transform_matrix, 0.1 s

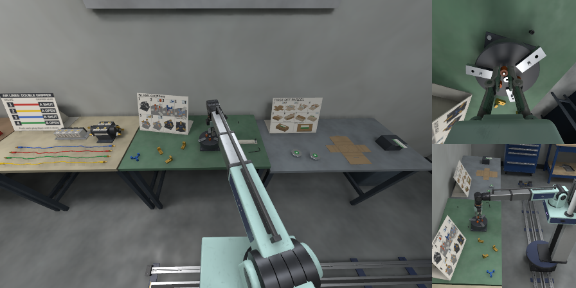R 822 178 103, 0 0 -100, -95 -31 0, 14. Base. Head -1 47. Camera 35 169 821, 68 -1 -73, -2 -100 0
matrix: 0.310 -0.951 0.000 0.822 -0.951 -0.310 -0.001 0.178 0.001 0.000 -1.000 0.103; gripper: 0.014
base: 0.000 0.000 0.000
head: -0.016 0.817

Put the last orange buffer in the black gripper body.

matrix: 0.310 -0.951 0.001 0.822 -0.951 -0.310 -0.002 0.178 0.002 0.000 -1.000 0.097; gripper: 0.009
head: -0.014 0.816
